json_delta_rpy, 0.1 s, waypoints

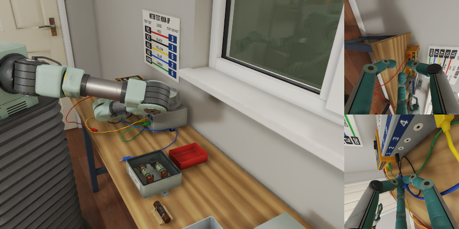R 452 -212 833, 83 33 -45, -53 25 -81, 4, tips 0 -6 143, 12 4 145, -11 4 145. L 566 302 880, 71 -56 -42, 57 11 82, 28, tips 0 22 146, 19 -11 146, -19 -11 147. Base. Camera -488 -932 1397, 81 39 -45, 43 -90 0

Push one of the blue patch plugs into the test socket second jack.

{"right": {"position": {"x": 11.9, "y": -0.8, "z": -6.4}, "rotation": {"roll": 0.5, "pitch": 1.0, "yaw": -14.0}, "grip": 0.01, "thumb": {"thumb_x": 0.0, "thumb_y": 4.2, "thumb_z": -2.1}, "index": {"index_x": -24.9, "index_y": -5.1, "index_z": -15.9}, "middle": {"middle_x": 22.9, "middle_y": -6.6, "middle_z": -13.8}}, "left": {"position": {"x": -0.3, "y": 0.5, "z": 0.0}, "thumb": {"thumb_x": 0.0, "thumb_y": -0.7, "thumb_z": 0.2}, "index": {"index_x": -0.4, "index_y": 0.0, "index_z": -0.2}, "middle": {"middle_x": -0.3, "middle_y": 0.5, "middle_z": 0.1}}, "base": {"forward": 0.6, "left": 0.6, "turn_left": 0.0}}
